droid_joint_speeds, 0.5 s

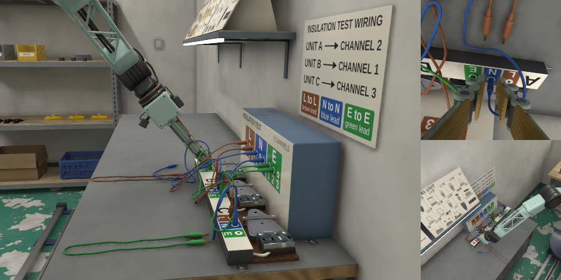R joints -59 67 64 -53 41 98, 755 861 68, 62 0 -79, 0 100 0, 21. Torso joints 157. Base. Camera 618 -262 404, 14 96 -24, 99 -14 1

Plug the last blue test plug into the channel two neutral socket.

[-0.05, -0.11, 0.12, 0.00, 0.02, 0.04, 0.88, 0.000, 0.000, 0.000, 0.000]
